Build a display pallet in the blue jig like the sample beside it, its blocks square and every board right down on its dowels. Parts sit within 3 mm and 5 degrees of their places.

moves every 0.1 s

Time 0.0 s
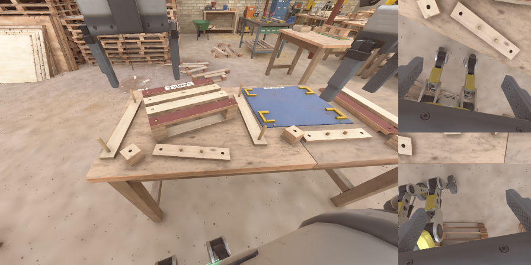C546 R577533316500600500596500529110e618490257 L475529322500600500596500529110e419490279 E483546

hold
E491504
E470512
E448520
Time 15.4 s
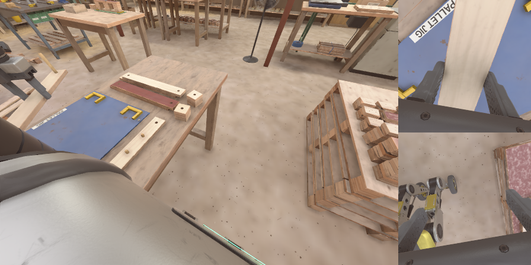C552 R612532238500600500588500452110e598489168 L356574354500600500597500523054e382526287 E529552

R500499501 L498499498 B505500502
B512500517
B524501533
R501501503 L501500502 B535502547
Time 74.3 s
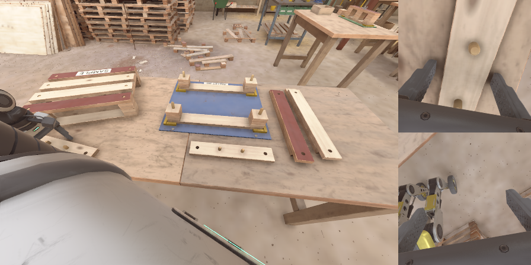C552 R612532239500600500588500452110e599489169 L370607323500600500475500403076e380533254 E529552

hold
L500500499500500500468
hold
L500500500
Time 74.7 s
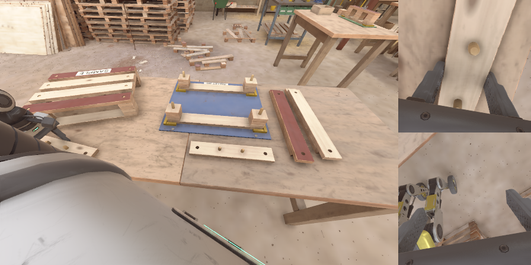C552 R612532239500600500588500452110e599489169 L370607322500600500475500403054e380533253 E529552

hold
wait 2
L500486500
L500470500
L502453501
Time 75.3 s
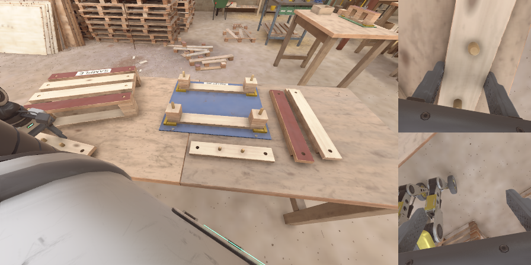C552 R612532239500600500588500452110e599489169 L370600323500600500475500403054e380531252 E529552

L506443504500498500500e500488498
L520446512500491500500e498491507
L535456522500484500500e496493520
L547474530499479500500e495497531
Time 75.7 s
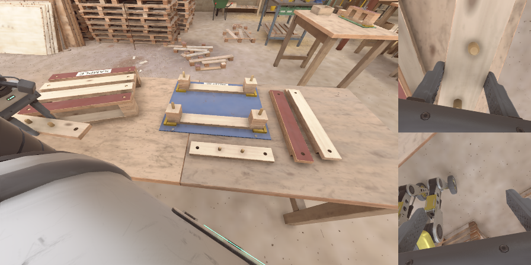C552 R612532239500600500588500452110e599490169 L378578328500600501488501401054e380527255 E529552

L554490534499476500500
L556499535500475500500
L556500535500474500500
L557499535501474499500
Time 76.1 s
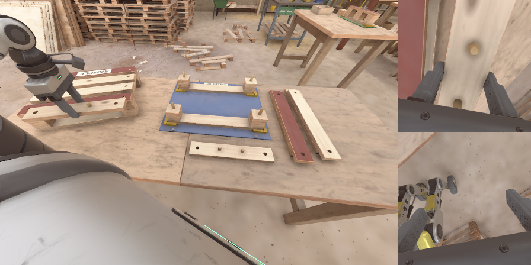C552 R612532239500600500588500452110e599490169 L402576343499600500525500403054e380526275 E529552

L557500536501474499500
L556500536500473500500
L556500535500473500500
L556499535501474500500
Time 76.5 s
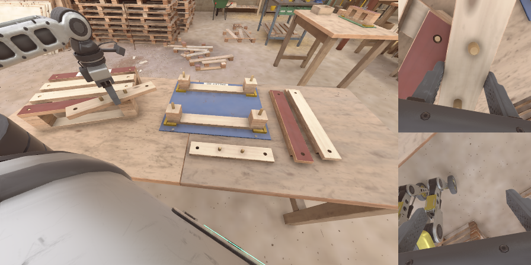C552 R612532239500600500588500452110e599490169 L427576358500600499561500421054e387526299 E529552

L556499535501474500500
L557500535500474499500
L557500536500474499500
Re499500500 L556499536501474500500e548500542
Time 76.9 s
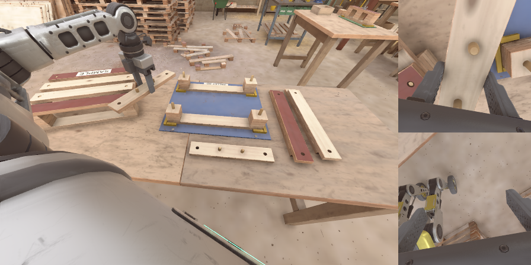C552 R612532239500600500588500452110e599490169 L452576374500600499587499450054e404528321 E529552

L555499534501475500500e550497538
L550498531501477500500
L542501527501481500500
L529508519501487500500
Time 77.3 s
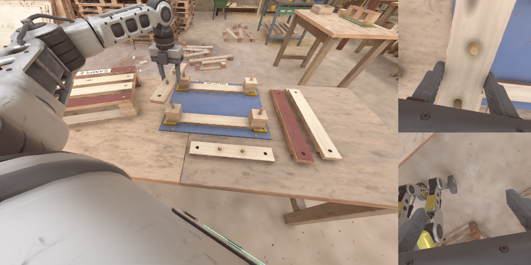C552 R612532239500600500588500452110e599489169 L474576387500600499598500482054e426527334 E529552

L515514511501492500500
L505511505
hold
hold
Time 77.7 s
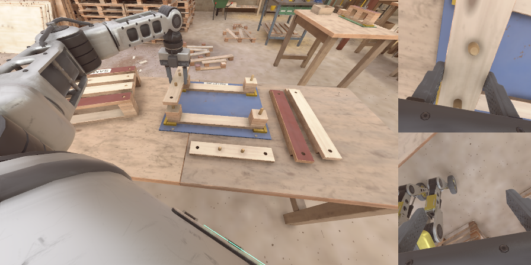C552 R612532239500600500588500452110e599489169 L478580390500600500599500489054e431529336 E529552

hold
L499504500
L500509500500499499500
L500513500
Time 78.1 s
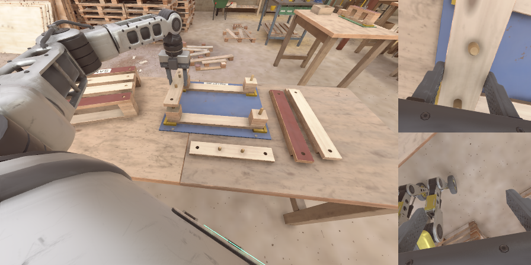C552 R612532239500600500588500452110e599489169 L478583390500600500600500490054e430530336 E529552

L500514500500500500500
L500515500
L500514500
L500508500
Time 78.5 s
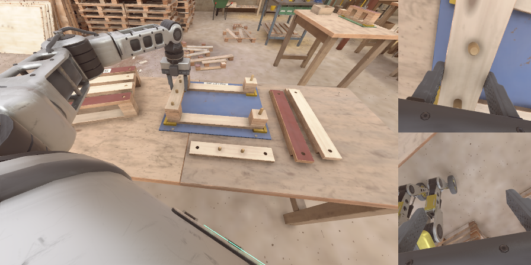C552 R612532239500600500588500452110e599489169 L478589390500600500599500490054e431532336 E529552

hold
hold
L500501500500500500522
hold
hold
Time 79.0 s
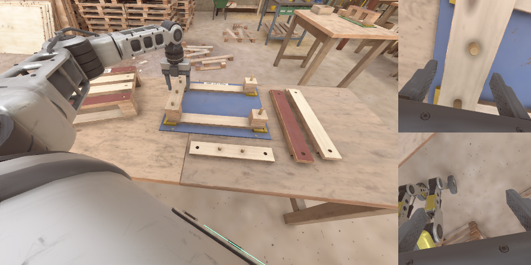C552 R612532239500600500588500452110e599489169 L478589390500600500599500490076e431532336 E529552

hold
hold
hold
L501487498500501500500
L503474495500503500500
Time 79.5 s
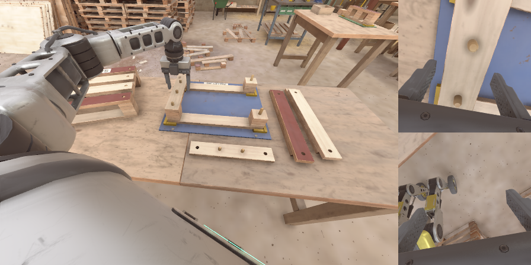C552 R612532239500600500588500452110e599489169 L479585389500600500599500489076e430532336 E529552

L512469483500510500500e495485499
L522472470500519500500
L530483459500526500500
L534494452499530500500
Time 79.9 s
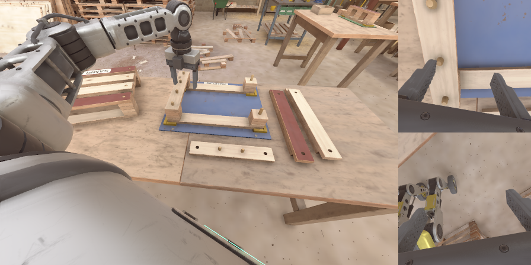C552 R612532239500600500588500452110e599489169 L489576375500600501591500459076e429527336 E529552

L537500448499532500500
L538500447500533500500
L538500447500533500500e518498506
L538500447499533500500
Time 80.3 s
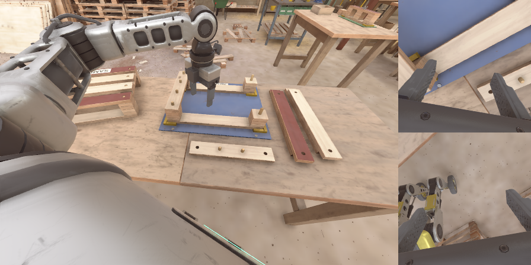C552 R612532239500600500588500452110e599489169 L505575352500600501560501420076e434527337 E529552

L538500447499533500500
L538501447499533500500
L538501448499532500500
L536503450499530500500
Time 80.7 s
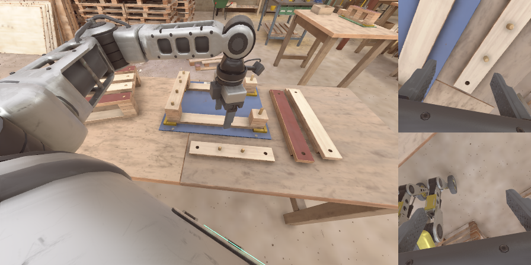C552 R612532239500600500588500452110e599489169 L522576329500600500514500401076e449528340 E529552

L529513459500525499500e535503500
L522524469500519499500
L513529483500511500500
L505527493499505500500
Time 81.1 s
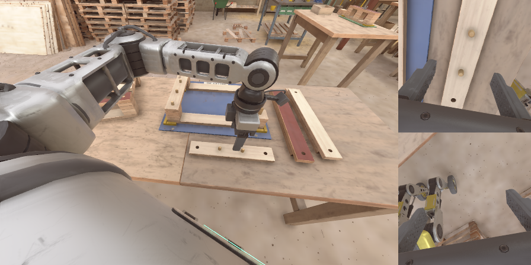C552 R612532239500600500588500452110e599489169 L530586317499600500490500401076e461531339 E529552

L501517499
hold
hold
hold
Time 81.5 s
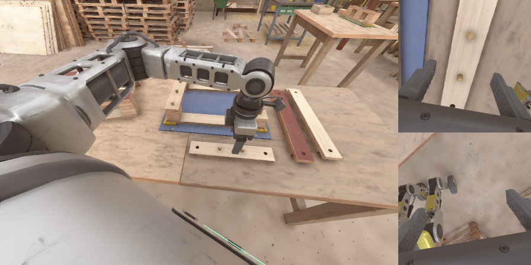C552 R612532239500600500588500452110e599489169 L530589317500600500489500401076e461534339 E529552

L500510500
L500522500
L500529500
L500530500
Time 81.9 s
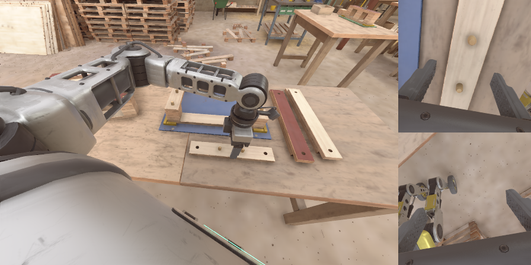C552 R612532239500600500588500452110e599489169 L530598317500600499489499401076e461538339 E529552

L500527499
L499522500
L500512500
L500504500
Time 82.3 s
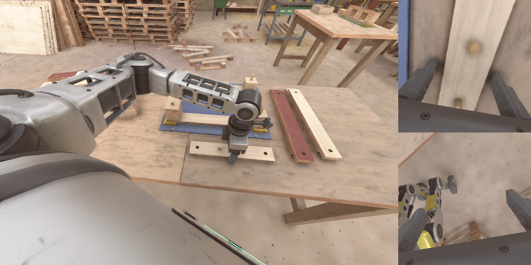C552 R612532239500600500588500452110e599489169 L530606317500600500489500401076e461543338 E529552

hold
hold
L500500500501500500468
hold
L500500500500500500500
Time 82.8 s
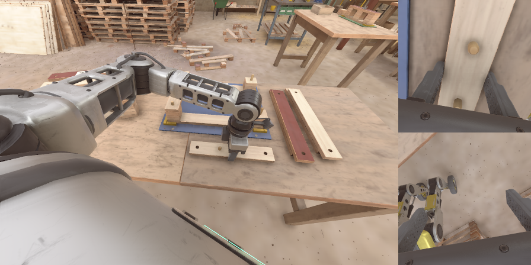C552 R612532239500600500588500452110e599489169 L530606317500600501489501401054e461543338 E529552

hold
hold
hold
L500490500
L500478500
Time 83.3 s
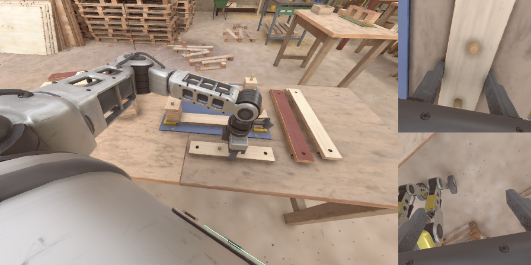C552 R612532239500600500588500452110e599489169 L530605317500600500489500401054e461542338 E529552

L500463500e501480503
L500454500e499474504
L500450500
L500453500
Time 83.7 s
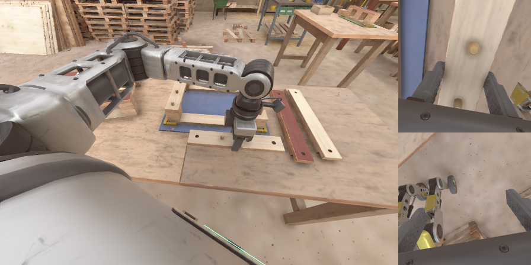C552 R612532239500600500588500452110e599489169 L530586317500600500489500401054e461533339 E529552

L500463500
L500474500
L500487500
hold
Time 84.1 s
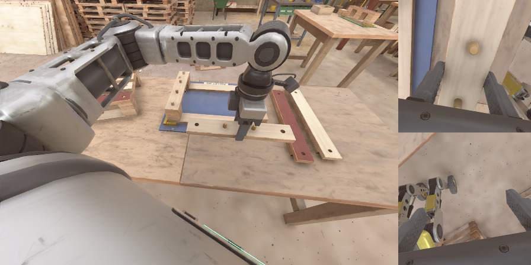C552 R612532239500600500588500452110e599489169 L530575317500600500489500401054e462527339 E529552

hold
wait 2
L500499500 B500500497
B501500489
B503500478
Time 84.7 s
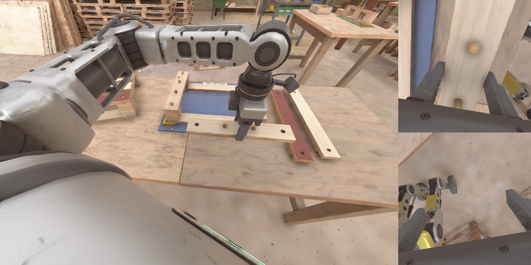C552 R612532239500600500588500452110e599489169 L530575317500600500489500401054e462527339 E529552

L501500500 B504500467
R501500499 B505500457
B506500447
R500500499 B507499439
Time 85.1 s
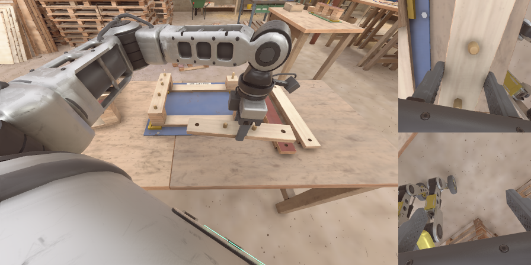C552 R612532238500600500588500452110e599489169 L530575317500600500489500401054e462527339 E529552

L501499500 B508499433
B508499428
B509500424
R500500499 L500500499 B509500423
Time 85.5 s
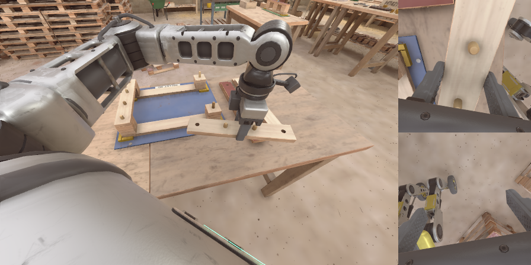C552 R612532238500600500588500452110e599489169 L530574317500600500489500401054e462527339 E529552

B509499423
B508499425
B508499429
B508500434
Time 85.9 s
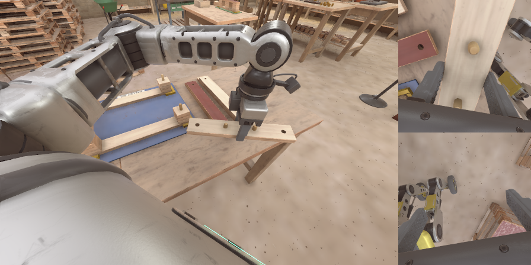C552 R612532238500600500588500452110e599490168 L530575317500600500489500401054e462527339 E529552

B507500441
B506500449
R499500500 L499499500 B505500459
B503500469
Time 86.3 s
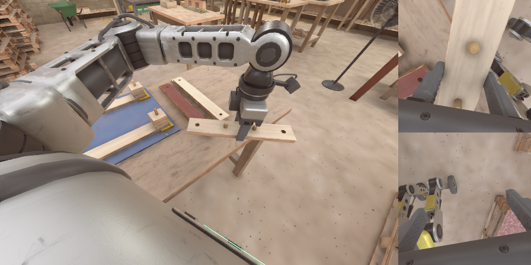C552 R612532238500600500588500452110e599489169 L530575317500600500489500401054e462527339 E529552

B502500481
R500500501 B501500492
L499499501
hold
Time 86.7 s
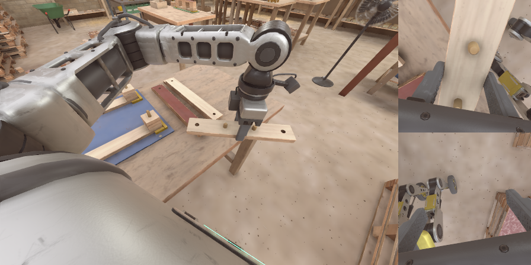C552 R612532239500600500588500452110e599489169 L530575317500600500489500401054e462527339 E529552

hold
hold
hold
L496488502500501500500
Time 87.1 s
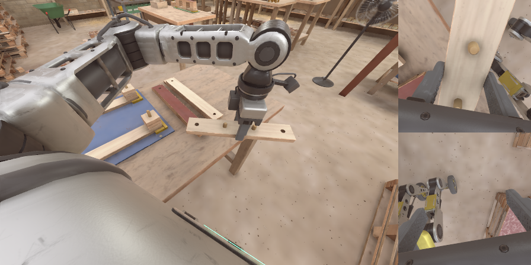C552 R612532239500600500588500452110e599489169 L530574317500600500489500401054e462527339 E529552

L491479505500502500500
L479483512500505500500
L466493519500508500500
L454500525500511500500
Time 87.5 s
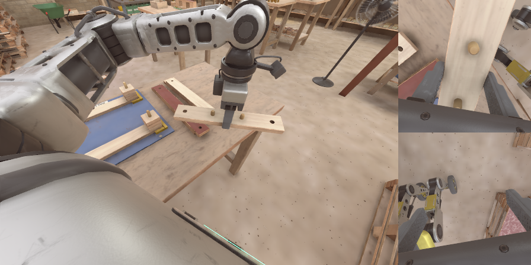C552 R612532239500600500588500452110e599489169 L518568324500600500480500402054e452525340 E529552

L447503529500512500500
L444504531500513501500
L444504532500513501500e443501483
L444504531500513500500e446499478
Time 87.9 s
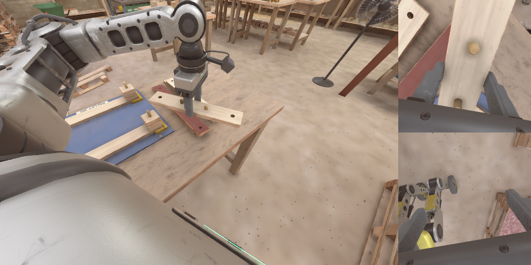C552 R612532239500600500588500452110e599489169 L494570338500600500461500408054e426527334 E529552

L444504531500513500500
L444504531500514501500
L444504532501514501500
L444504532501513500500
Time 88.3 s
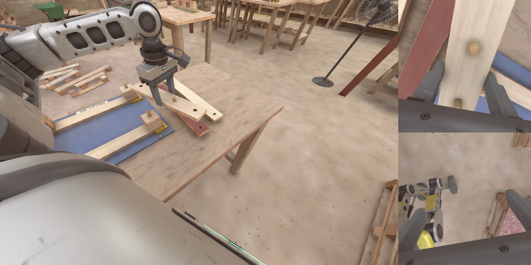C552 R612532239500600500588500452110e599489169 L469572351500600500443500418054e406528323 E529552

L444504531500513500500
L444504531500514501500
L446504531501514501500
L451503528501512500500
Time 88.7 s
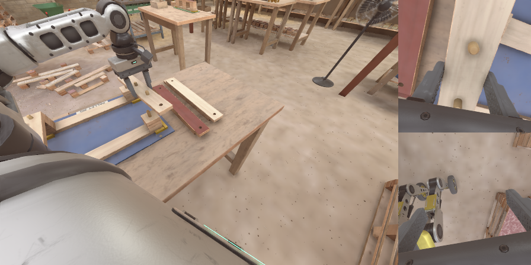C552 R612532239500600500588500452110e599489169 L445574365500600500428500431054e397527313 E529552

L459504524500510500500
L473510516500507500500
L486516509
L495512503501501501500
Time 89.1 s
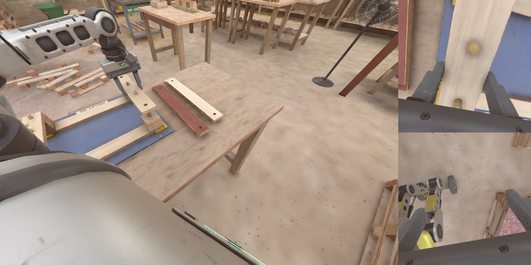C552 R612532239500600500588500452110e599489169 L434579371500600500423500437054e395528311 E529552

L499503501
hold
hold
L501503500
L501506500
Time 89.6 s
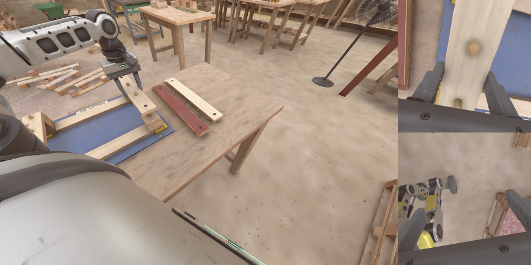C552 R612532239500600500588500452110e599489169 L434580371500600500422500437054e395528311 E529552

L501509500
L501510500
L500511500
L500512500
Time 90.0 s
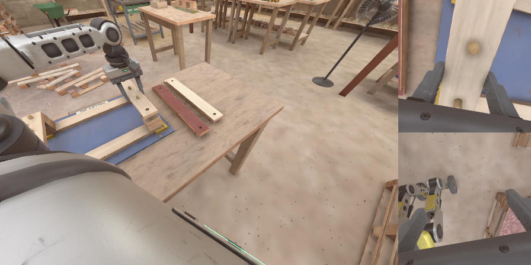C552 R612532239500600500588500452110e599489169 L435584371500600500422500437054e395528311 E529552

L500511500
L500510500
L500506500
L500502500
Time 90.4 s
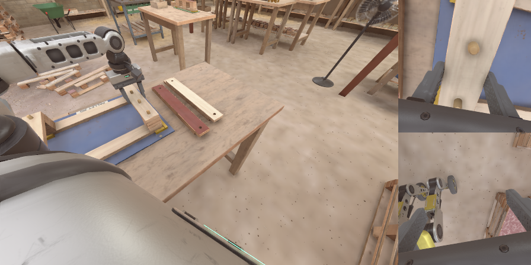C552 R612532239500600500588500452110e599489169 L435589371500600500422500437054e395529311 E529552

hold
hold
L500501500500500500522
hold
hold
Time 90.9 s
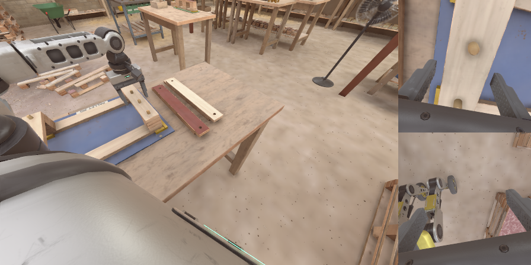C552 R612532239500600500588500452110e599489169 L435589371500600500422500437076e395529311 E529552

hold
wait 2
L502487500
L506474501
L520469505
